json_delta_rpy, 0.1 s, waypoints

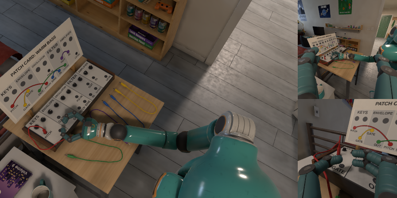R 617 -141 80, 97 26 -1, 26 -95 18, 18, tips 0 -18 129, 12 17 131, -12 17 131. L 326 207 350, 28 -96 -7, -96 -28 -2, 126, tips 0 75 145, 12 -74 147, -12 -74 147. Base. Camera 286 175 1071, 3 -51 -86, -93 -33 15

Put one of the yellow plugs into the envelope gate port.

{"right": {"position": {"x": -25.6, "y": -42.5, "z": -0.3}, "rotation": {"roll": -12.5, "pitch": 4.0, "yaw": -3.5}, "thumb": {"thumb_x": 0.0, "thumb_y": -0.6, "thumb_z": 0.3}, "index": {"index_x": 0.0, "index_y": -0.4, "index_z": 0.2}, "middle": {"middle_x": 0.0, "middle_y": 0.1, "middle_z": 0.2}}, "left": {"position": {"x": -0.2, "y": -0.1, "z": 0.1}, "rotation": {"roll": 0.1, "pitch": -0.7, "yaw": 0.2}}, "base": {"forward": -0.1, "left": 0.0, "turn_left": 0.0}}
